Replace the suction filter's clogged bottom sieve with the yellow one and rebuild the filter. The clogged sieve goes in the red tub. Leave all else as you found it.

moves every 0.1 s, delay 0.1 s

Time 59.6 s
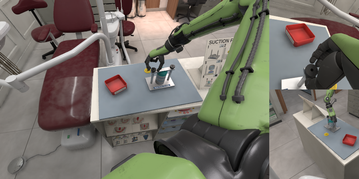C554 R529619373497598481406503533035t515522624i523572626m506572625r490540566e577524328

R500501499500499499500t500504500i500495500m500496500
Rt500504500i500496500m500496500
Ri500497500m500496500
R500500500501499500500t500503500
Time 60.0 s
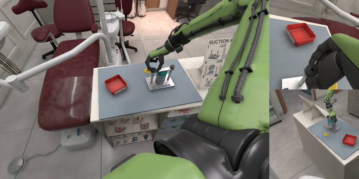C554 R529619373498598481405504532025t515526624i524566625m506567625r490540566e576524328

R500500500501498499500t502516495i499492498m500493497r500500499
R499500500501498499500t503530488i498485495m499488494r500500497
R499500499502497499500i498485495
R499499498505487499500t503529488i498484494m500490496r500500497
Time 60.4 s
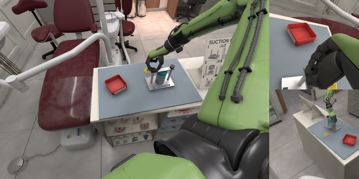C554 R529619373499598482405505530018t515530624i524564625m506562623r490540565e576524328

R498499498509476497500t504530488i497482494m500489496r500500497
R498499498511467496500t504526490i497483495m500490497
R499499497511462497500t504524491i498486496m500491497r500500497
R500500497508461497500t503519493i499488496m500494497
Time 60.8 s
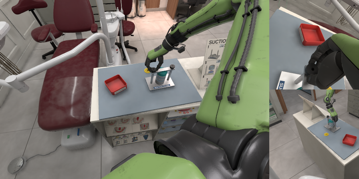C554 R529619373507600497401507491018t514531624i523565625m506562624r490540560e569521331

R501500498505462497500t502514496i499491497m500496498r500501497
R501500499502463497500t502509498i499493499m500498499
R501500500499465498500t503506499i499495499m500499500r500501498
R502501501498466500500t503505499r500501498
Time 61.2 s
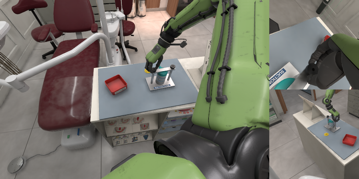C554 R530619373508599507417511445019t514530624i524565625m506563625r490541558e560521334

R502501501497466503500t503504499i499495499m500499500
R503501501498469506500t503503499i499495499m500498499r499501500
R503501501498474508500t503505498i499493498m500497498
R503501501499484505500t503507498i499492498
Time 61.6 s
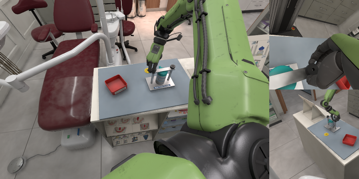C554 R530619373500600506454505411020t514530624i524566626m506564625r490542556e549526339

Rt503511497i499491497m500495498
Rt504518495i498488497m500492497
Rt504523492i498485495m500489495
Rt503518495i498488497m500492497
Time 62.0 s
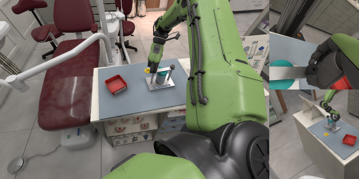C554 R530619373494600504467502406019t514531624i524565625m506564625r489543556e546528340

Rt501505499i500496499m500497499
R502501501501503499500t500498500i500501500m500501500
R501500501501512496500t500497500i500502500m500502500
R500499500502523492500t501496500i500503500m500503500
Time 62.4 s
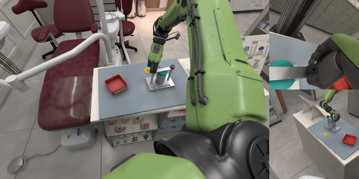C554 R530619373495600504466502406020t514530624i524566626m506565625r489543556e546528340

R500498500503530493500t501495500i500504500m500504500
R500498500503533495500t501495500i500504500m500505500r500498504
R500498499503534498500m500505500r500499505
R499498499502534501500t501497501m500502500r501499505
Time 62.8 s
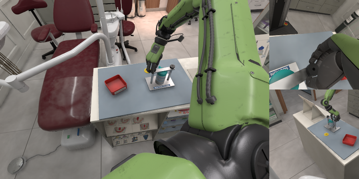C554 R530618373508599507427511432032t514524624i524571626m506571625r489541559e557522336

R499499499500535502500r501499505
R500501501497537502500r500499504
R501500501493540502500r500499503
R501499502489540503500r500500502
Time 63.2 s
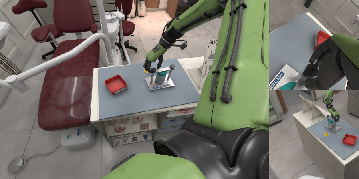C554 R529618373508600502404508473035t515522625i524572626m506572625r490540564e567521332

R500500502488537504500
R500502502488532504500
R500501502493519502500
R500501501
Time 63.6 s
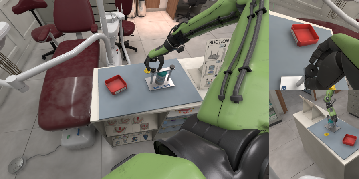C554 R529619373498598481405504531035t515522625i524572626m506572625r490540566e576524328

R499500500500501500500
R500500499
Rt500505500i500495500m500496500
R500500500t500506500i500494500m500495500
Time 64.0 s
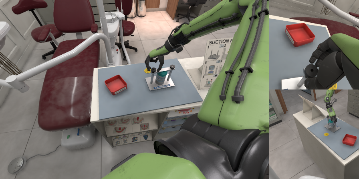C554 R529619373497598480406504533035t515522625i524572626m506572625r490540566e577524328

R500501500t500506500i500494500m500495500
R499501499500499499500t500505500i500496500m500495500
Rt500506498i499497499m500498499
R500500500501499500500t502519494i499491497m500493497r500500498
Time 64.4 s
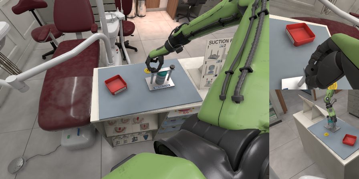C554 R529619373498598481406504533024t515527625i524565626m506566625r490540566e576524328

R500500500501498500500t503527490i498487496m500490496r500500497
R499500500501498500500i498487496
R499499500502496499500t503525490i498486495r500500497
R499499499505487498500t502524491m499494497r500500497
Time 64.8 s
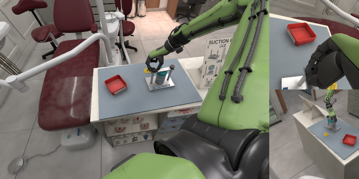C554 R529620373499598482405504530018t515530624i524564625m506562624r490540563e576524328

R498499498509476497500t502520493i499490497m499495498
R498499497511467497500t502516495i498491497m500496498r500500497
R499500497511462497500t502514496i498492498m500497499
R500500498508461497500t502512497i499493498m500497499r500501497
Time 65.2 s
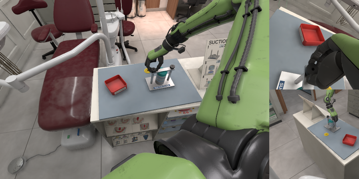C554 R530619373507600497401506491019t515531624i524565625m506563624r490540560e569522331

R500500499505462497500t501511497i499492498m500497499
R500500499501464497500r500501498
R501500500499465498500r500501498
R501501501498466501500t502510497m500497498
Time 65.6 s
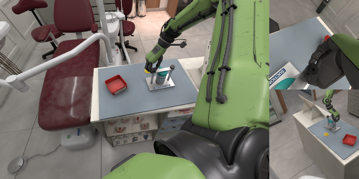C554 R530619373509599507417511445019t514530624i524566625m506564624r490541557e560521335

R502501501497466503500r500501499
R503501501497468506500t503511497m500496498
R502501502498474508500t504514496i499490498m500494498
R502500501499485506500t504516495i499489497m500493497
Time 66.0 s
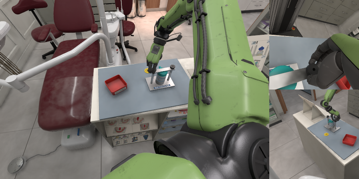C554 R530619373498600505459504409019t514531624i523566625m506564624r490543556e547527339

R502500501500495502500t504517495i499488497
Rt504516495i498489497
Rt504514495i498490497
Rt503510497i499492498m500495498
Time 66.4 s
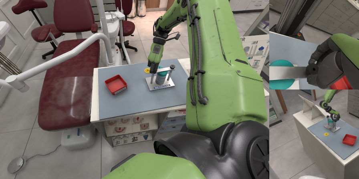C554 R530619373494600504467502405019t514531624i523565625m506564624r490543556e546528340

Rt501504499i500497499m500498499
R501500501501503499500t500499500i501501500m500501500
R501499501501513495500t500498500i500502500m500502500
R500498500502523492500t500497500i500503500m500503500
R500498500503530493500t500496500i500504500m500504500
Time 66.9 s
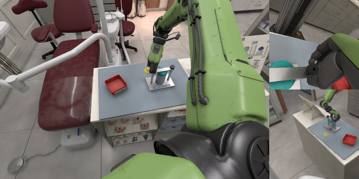C554 R530619373500600505456505410023t513529624i524568625m506567625r490543556e548526339

R500498499503533495500t501494500i500505500m500506500r500498505
R500498499503534498500i500503500m501506500r500497506
R499499500502534501500m501503501r500497507
R499500500500535502500t501498501m500499501r500500506
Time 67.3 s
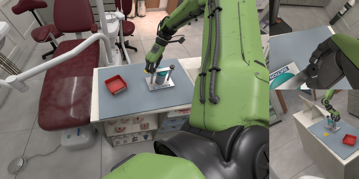C554 R530619373508599507423511437034t514524624i524572625m506573625r490541559e556522336

R500500500497537503500m500498500
R500500501493539503500
R501500502489540503500r500500501
R501500502488538504500
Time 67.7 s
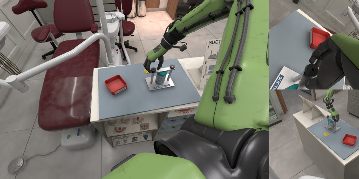C554 R529619373507600498401507488035t515522625i524572625m506572625r490541565e570521331

R500501502488532504500
R500502501493519502500
R500501501
hold
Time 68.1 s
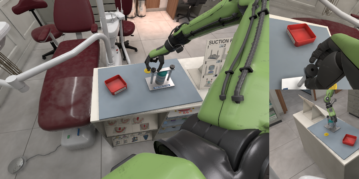C554 R529619373497598481406504533035t515522625i524572625m506572625r490540566e577524328

hold
Rt500506499i500496500m500496500
R500501500i500495500
R500501500500499499500t500506500i500495500m500496500
